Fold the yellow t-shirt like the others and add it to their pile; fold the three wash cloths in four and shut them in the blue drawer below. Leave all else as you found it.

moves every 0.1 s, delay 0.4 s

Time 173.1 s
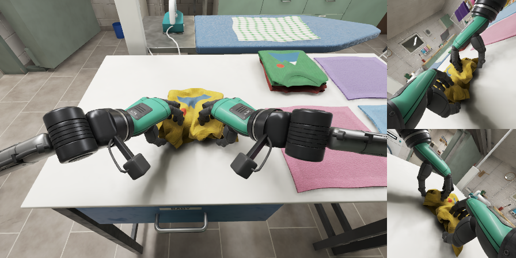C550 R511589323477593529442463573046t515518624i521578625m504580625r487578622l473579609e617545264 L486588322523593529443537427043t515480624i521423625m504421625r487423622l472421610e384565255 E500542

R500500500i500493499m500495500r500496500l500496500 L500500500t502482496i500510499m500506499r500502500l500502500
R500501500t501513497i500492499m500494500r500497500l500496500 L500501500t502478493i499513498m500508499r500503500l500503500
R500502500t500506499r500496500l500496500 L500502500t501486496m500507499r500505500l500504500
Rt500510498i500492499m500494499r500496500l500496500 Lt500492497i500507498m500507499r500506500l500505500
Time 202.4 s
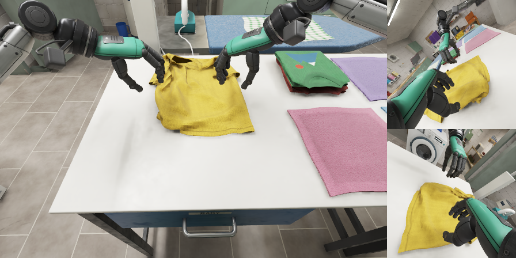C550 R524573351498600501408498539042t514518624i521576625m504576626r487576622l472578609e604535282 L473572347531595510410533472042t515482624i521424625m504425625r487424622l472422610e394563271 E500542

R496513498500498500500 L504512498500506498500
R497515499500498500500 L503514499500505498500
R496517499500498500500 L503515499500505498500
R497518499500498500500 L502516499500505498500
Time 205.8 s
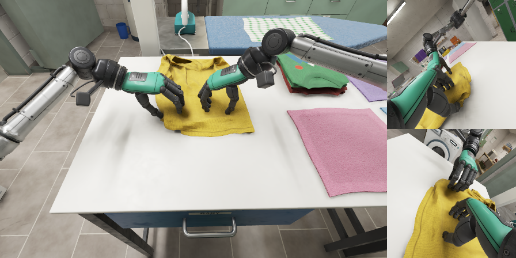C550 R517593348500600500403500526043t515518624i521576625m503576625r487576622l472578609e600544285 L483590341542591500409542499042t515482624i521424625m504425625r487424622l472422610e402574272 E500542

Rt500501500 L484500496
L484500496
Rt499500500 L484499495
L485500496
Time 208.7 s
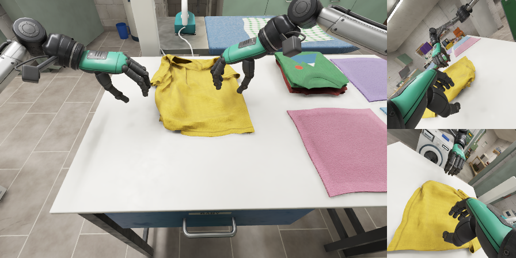C550 R525579357492600502405492529043t515518624i521576625m504576625r487576622l472578609e602540284 L461580347535593504407536490044t515482624i521424625m504424625r487424622l472422610e394565271 E500542

R519495523503502507500t500499500i500501500r500501500 L497496526501496500500i500499500r500499500
R517496521502501506500 L496496525500496500500
R515496519502501506500 L497496523500496500500
R513497517502501505500 L498497520501497501500
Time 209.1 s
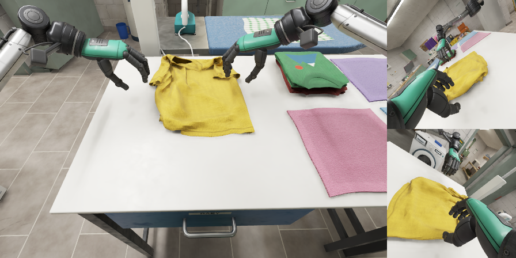C550 R532577367482598506407481530044t515517624i521576625m504577625r487577622l472579609e600543285 L459577359535594506408535483045t514483624i521423625m504423626r487423622l472421610e399563278 E500542

R511498514502501504500m500501500l501501500 L498498516501497501500t501501500m500499500l500499500
R508498510501501503500 L498498511
R505498506501500502500 L499499507t500501500
R502498503501500501500 L500499503500499500500
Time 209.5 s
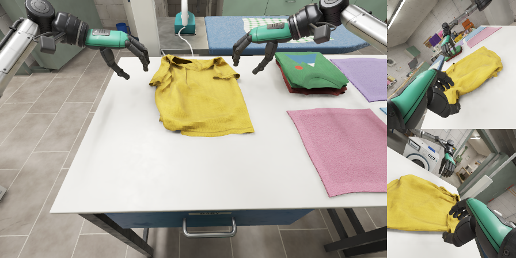C550 R539575376473596509410471531045t515517624i521577625m504577625r487578622l472579609e597543287 L458576369534594507409535478046t514483624i521423625m504423626r487422622l472421610e405559284 E500542

L500500501
hold
hold
R499501502500501499500m500499500 L502500501501501500500t500499500i500501500m500501500
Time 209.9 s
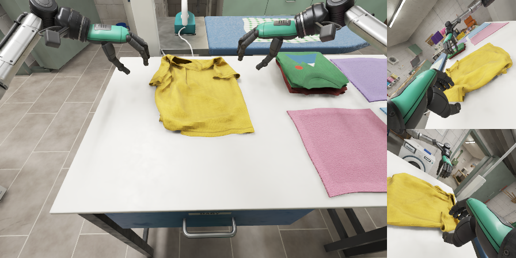C550 R543574380468594511411466532046t515517624i521577625m504578625r487578622l473580609e594544289 L457575375533594509409534476047t515484624i521423625m504422626r487422622l472420610e409557287 E500542

R498503505501502498500t500501500r500499500l500499500 L504502503502503500500r500501500l500501500
R496505509502503498500i500499500 L506504506503504501500t500495500i500503500m500502500
R494508512503503497500m500499500l500499500 L508506508504505501500t500498500i500502500m500502500r500502500
R493510513504504496500t501504500i500498500m500498500l500499500 L510508510505507501500t500495499i500503499l500502500
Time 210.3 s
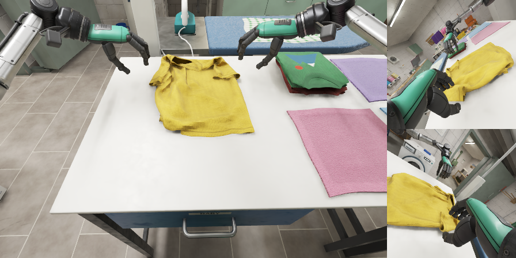C550 R543574381468594512411466531046t515517624i521577625m504578625r487578622l473580609e594544289 L457576375533594509409534475047t515484624i521423625m504422626r487422622l472420610e409557287 E500542

R492511515505504495500t500501500r500499500l500499500 L510509511505507501500t500500499i500501500r500502500l500501500
R492512514504504495500t500504500i500498500 L510510510505507501500t499500500m500501500l500502500
R492512513504504496500t500499500i500501500r500498500l500499500 L510510509505506501500t500502501r500502500
R494511510503504497500t500499500i500499500l500499500 L508510507504505500500t500496500i500502500m500502500l500502500
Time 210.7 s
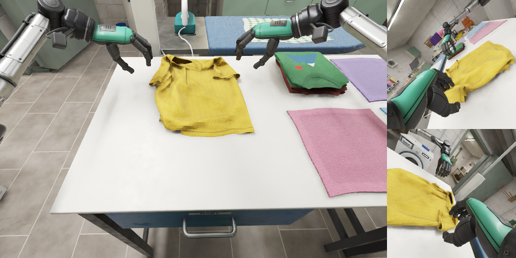C550 R541576384471595515412468534044t515517624i521577625m504577625r487577622l473579609e592544290 L460577377533594511408534481042t515481625i521425625m504424626r487423622l472421610e412556290 E500542

R496511507502502498500t500499500 L505509505502503500500t500499500i500501500l500501500
R497510503501501499500i500499500 L503509502
R497510501 L502510500
R498511499 L500512500
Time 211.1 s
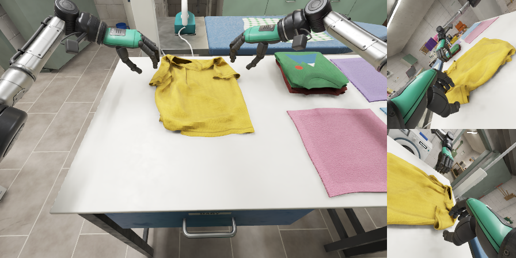C550 R538581390478595522412471537040t515520624i521575625m504575625r487576622l473578609e588545292 L464581382533593514406534493040t515481624i521426625m504425625r487425622l472423610e421552294 E500542

R498511499 L500511500
R499511500 L501511500
R499509500 L501510500
R499507500 L501507500
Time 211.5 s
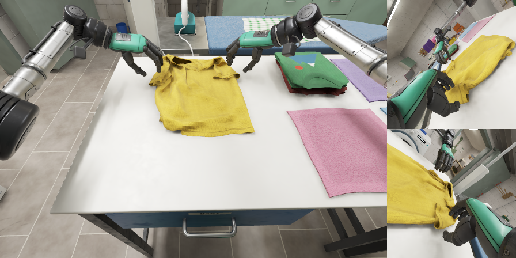C550 R537586392480595524412472539041t515519624i521574625m504575625r487575622l473578609e586547293 L466586383533593515406534496038t515479624i521427625m504427625r487426622l472424610e425551296 E500542

R499504500 L500504499
L500502499
R500501499
Re502497500
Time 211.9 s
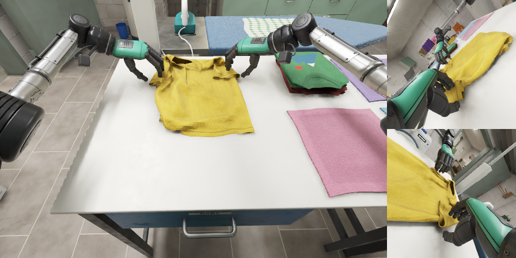C550 R536590392480595524412472539041t515519624i521574625m504575625r487575622l473578609e585549293 L466590383533593515406534496038t515479624i521427625m504427625r487426622l472424610e426552296 E500542

hold
Lt501501500
Rt501499500
hold
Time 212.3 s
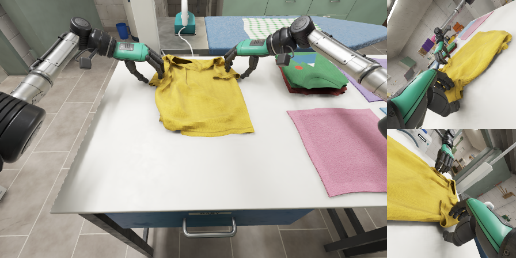C550 R536591392480595524412472539041t514519624i521574625m504575625r487575622l473578609e585549293 L466591383533593515406534496037t515479624i521427625m504427625r487426622l472424610e426553296 E500542

hold
hold
R500500500 L500501500t501501501
hold
Rt502498501 Lt501502501
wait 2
R500501500499500498500t501501500m500499500r500496500l500495500 Lt500497500i500501500m500501500r500505500l500504500
R500502500498500495500t501508499i500496500m500497500r500494500l500494500 Lt501491498i500504499m500503499r500506500l500507500
R499502500498500494500t502520495i500490498m500494498l500495500 L500502500500500501500t502479495i500510498m500506499r500505500
R499502500498500495500t502524493i500488497m500493498r500497500l500497500 L500501500500500502500t502478493i500512497m500507498r500503500l501504500
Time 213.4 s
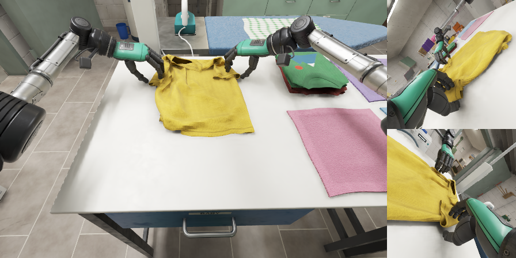C550 R536591392481595524412472539040t515519625i521574625m504575625r487575622l473578609e585548293 L466591383533593515406534496037t515479625i521427625m504427625r487426622l472424610e426553296 E500542

Rt503528489i499484496m500491497r500497500l500496500 L500501500500500502500t502474490i499515496m500509498r500503500l501503500
Rt503524489i499485496m500490498r500496500l500496500 L500501500500500502500t502477489i499515495m500509497r500504500l500504500
R499500500t502516493i500488497m500492499r500495500l500495500 L500501500500500502500i500512496m500508498r500504500l500504500
Rt502514493i500486495m500494499r500495500l500495500 L500500500500500502500t502485493i500514496m500506499r500504500l500504500
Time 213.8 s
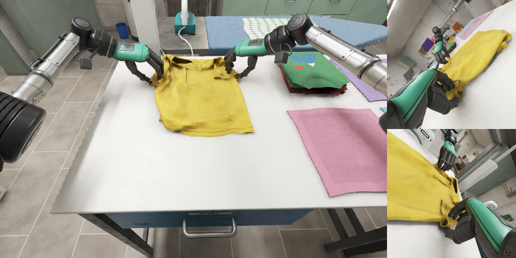C550 R536592392487597521410479539021t516533622i521567624m504570624r487569622l473572609e584547294 L466592383532593515406533496017t516464622i521434624m504431625r487432622l472430610e426553296 E500542

Rt502515493i500484495m500494499r500495500l500495500 L500501499t502484492i499516495m500506499r500504500l500504500
R499500499i499483494r500496500l500496500 Lt502484492i499517494m501506498r500504500l500504500
R499500499t502516492i499482494m500494499r500496500l500496500 L500501500t502483491i499519493m501507498r500504500l500504500
Rt502517491i499481493r500497500l500497500 L500501500
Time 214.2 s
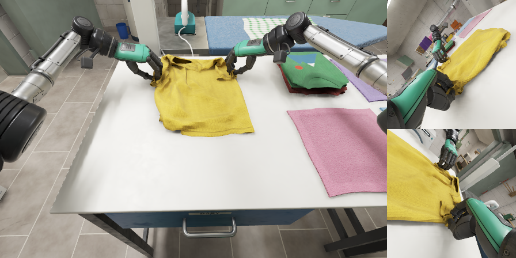C550 R536593392488597521410480539000t517549617i521562624m504561623r487564622l472566609e583547294 L466593383530594515405530496000t517451617i521439623m504440623r487437622l472435610e427553296 E500542

Ri499480492m500494498r500497500l500497500 Lt502482490i499520493m500507498r500502500
R500500500t502518490i499479492m500494498r500497500l500497500 Lr500502500l500502500
Rt502519490 Lt503481489i500521492m500507497r500502500
Rm501494498 L500500500500500501500t503480489m500507497r500502500l500502500
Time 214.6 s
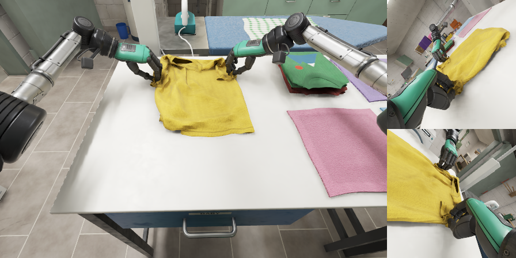C550 R536593392488597521410480539000t518550618i521562625m504557623r487559622l472561609e583547294 L466593383529595515405530496000t517450618i521439625m505442623r487442622l472440610e427553296 E500542

Rt501519489i496478492r500498500l500499500 Lm500507497
Rt501520488m501493497l500498500 Li497521491m500507497r500501500
Ri497477491r500498500 Lt501479488m501507497r500502500l500501500
Ri500476490 Li496522491m501507497
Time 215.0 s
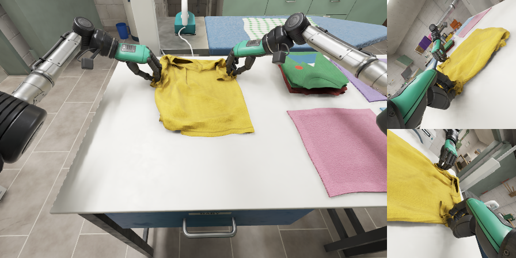C550 R536593392488597521410480539000t518551618i524562625m504555623r487556622l472558609e583547294 L466593383529595515405530496000t518450618i522439625m504443623r487444622l472442610e427553296 E500542

Rt503521488r500499500
Lm500508497l500501500
Rl500499500
Lt502479488i497523491
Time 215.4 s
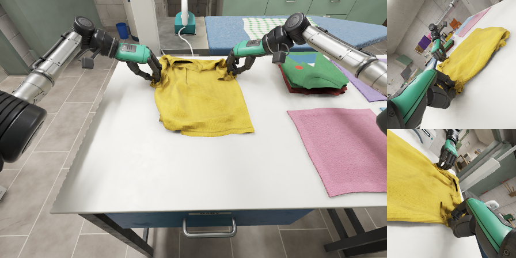C550 R536593392488597521410480539000t517551619i517562626m504555623r487554622l472556609e583547294 L466593383528595515404529496000t519449619i524439625m504444623r487446622l472443610e427553296 E500542

Lr500501500
Li498524490l500501500
Lt503478487i500525490
Lm501508497
hold
Lr500501500l500501500
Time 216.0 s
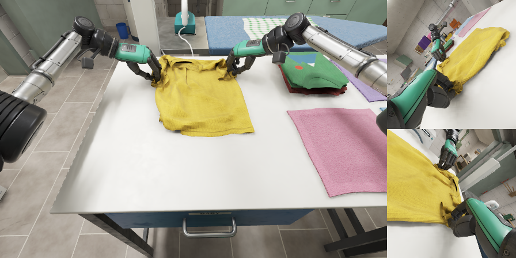C550 R536593392488597521410480539000t517551619i517563626m504555623r487553622l472555609e583547294 L466593383528595515404529496000t516449619i519438626m504445624r487447622l472445610e427553296 E500542

Lt500477486
Lm500507496
hold
Li495525489
R500498499 L500498499
R501495499 L499495499
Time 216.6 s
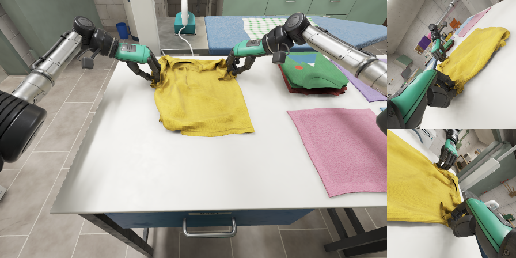C550 R536593392488597521410480539000t517551619i517563626m504555623r487553622l472555609e583547294 L466593383528595515404529496000t520449619i525439626m504447624r487448622l472446610e427553296 E500542

R503491498499500501500 L498491499499499499500
R503487497499500503500 L498487499
R504485496499500504500 L497484498498499499500
R504485496500499504500 L496484497498499499500
R505486494500499504500 L494485497498498498500e488499497
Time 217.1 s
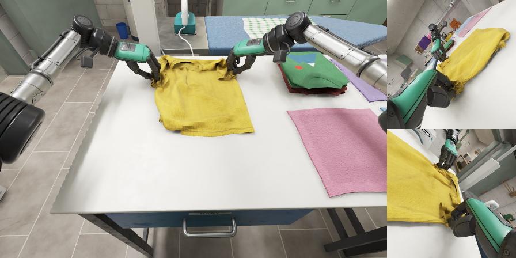C550 R536592392488597521410480539000t517551619i517563626m504555623r487553622l472555609e583546294 L465592383528595515404529496000t518449619i521439626m503447623r487448622l472446610e426553296 E500542

R506487492500499504500 L493488497499497498500e485501495
R508488490499498504500 L491488495499496498500
R509487488500497504500 L489487493499496498500
R511488486500497504500 L486488492498495498500
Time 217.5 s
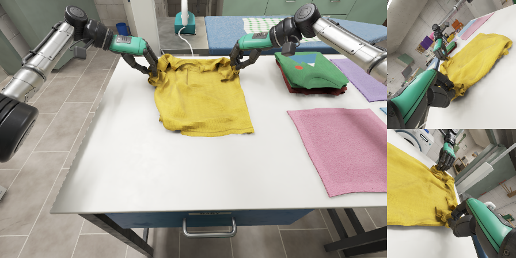C550 R537586390483596520411476539000t517551619i517563626m504555623r487553622l472555609e586545293 L464586382530595513405531493000t518449619i521439626m503447623r487448622l472446610e424552296 E500542

R512488484500497504500 L485488492499495498500
R512489484500496505500 L485489492499495498500
R511490484500496505500 L485489492499495497500
R510491486500496504500 L486490492499495497500
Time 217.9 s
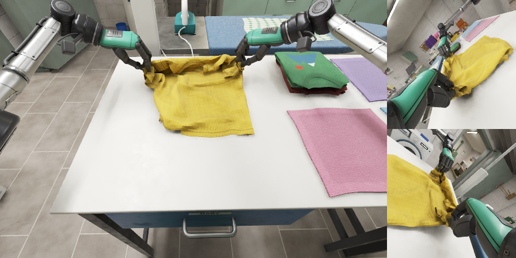C550 R541580385476595519411471536000t517551619i517563626m504555623r487553622l472555609e593545289 L459580380532594513407533486000t518449619i521439626m503447623r487448622l472446610e415554292 E500542

R509492487499496503500e510498492 L487491493499495498500
R508494490500497502500e508497494 L490494495
R505495493500498502500e506498496 L493496497500498499500
R503498496 L496498498
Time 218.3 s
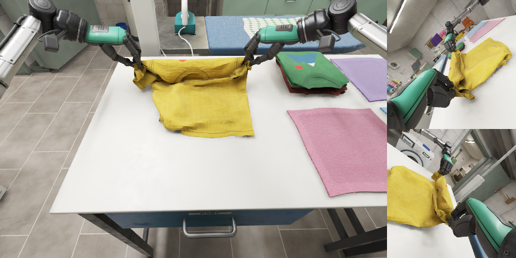C550 R545576380470594518412465532000t517551619i517563626m504555623r487553622l472555609e598546286 L454577377534593514409536480000t518449619i521439626m503447623r487448622l472446610e409556288 E500542

hold
hold
hold
hold
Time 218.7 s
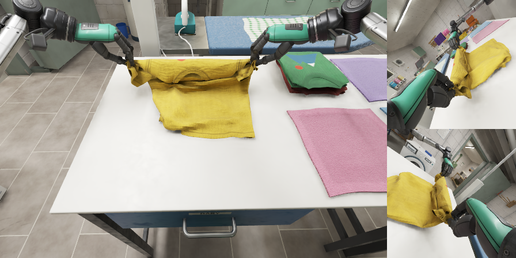C550 R548574376466593517412463528000t517551619i517563626m504555623r487553622l472555609e602545283 L450574375535593515411538476000t518449619i521439626m503447623r487448622l472446610e405557285 E500542

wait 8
R501497498 L499497498
R501494496 L499493496500499500500
R501489494500500501500 L499489494499499499500
R500485492499501501500 L500485492499498499500
R501480489499501502500 L499480489499498499500
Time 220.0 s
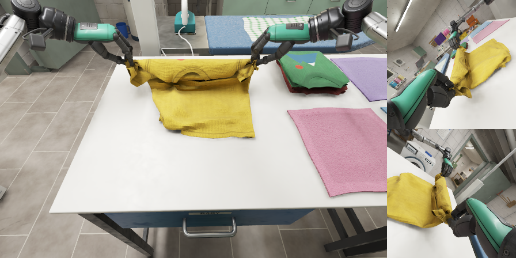C550 R548574376466593516412463528000t517551619i517563626m504555623r487553622l472555609e602545283 L450574375535593515411538476000t518449619i521439626m503447623r487448622l472446610e404557284 E500542

R501477487 L499477486499498498500
R501474485499501502500 L499474485499498498500
R501472484499501502500 L499472484500498498500
R501471482499501502500 L499471483500497498500e485493489
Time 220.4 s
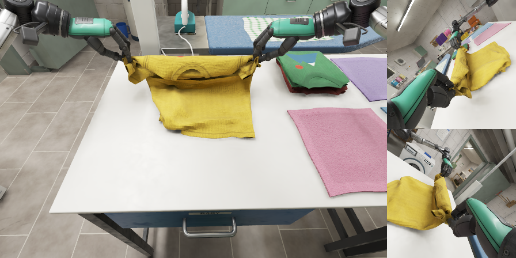C550 R548569373465592516412462529000t517551619i517563626m504555623r487553622l472555609e604544281 L450569372535592515411538474000t518449619i521439626m503447623r487448622l472446610e402557283 E500542

R501470481499501502500 L499471481499497498500
R501470481499501502500 L499470481499497498500
R501471482500501502500e511490487 L499471481499498497500
R501473482500501502500 L499473482500498497500
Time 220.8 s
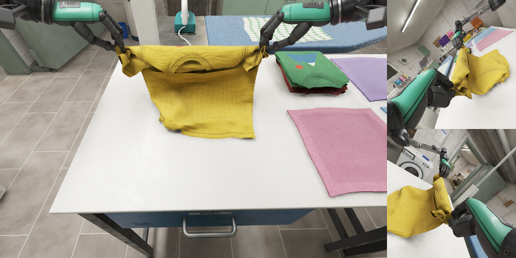C550 R548557366463591515414460531000t517551619i517563626m504555623r487553622l472555609e610541276 L450557365538591515414541470000t518449619i521439626m503447623r487448622l472446610e396555278 E500542

R501474482500501502500 L499475482500498498500
R501475481500502502500 L500475481500498499500
R501476480500502502500 L500475480500498498500
R501475478500502502500 L499475477501498498500
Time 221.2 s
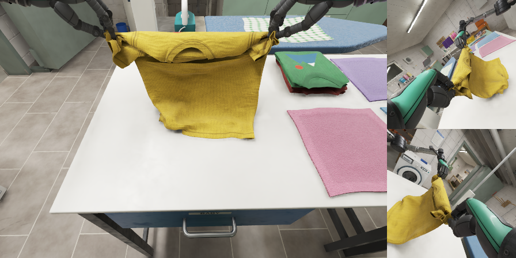C550 R548546359461591516415457532000t517551619i517563626m504555623r487553622l472555609e613538272 L450547358540590516416543467000t518449619i521439626m503447623r487448622l472446610e392553275 E500542

R501474476501501502500 L499474475501498498500
R500473474501502502500 L499473474501498498500e487490485
R500472472501502502500i503475490 L500472472501498498500l501501500
R501472471500502502500 L500472471501498498500
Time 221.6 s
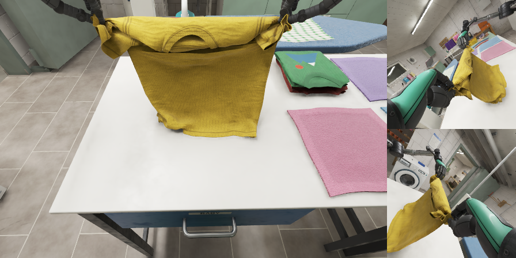C550 R549536351459589517417455534000t517551619i517563626m504555623r487553622l472555609e617535266 L450537351542589517418545465000t518449619i521438626m503447624r487448622l472446610e388551271 E500542

R502473471501502502500m500493497r500499500 L500472471501498498500
R501474472501502502500m500493497 L499473471500498498500
R501474472501502502500 L499474472500498498500
R500475473 L500476473
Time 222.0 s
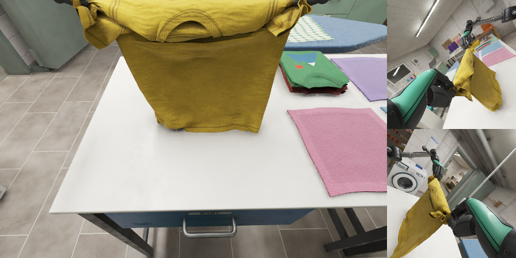C550 R549525340457588520420452536000t518551619i519563626m505555624r487553622l472555609e621533259 L449525340543588520420548463000t518448619i520438627m503447624r487448622l472447610e383548265 E500542

R501477474500501502500i499474490m500494497 L500477474501499499500
R501479477500502502500 L500479476501498498500
R501481479t501521487 L500481479
R500484482501501501500t501522487i499474489m501494497r500499500l500499500 L500485482500499499500e495491489
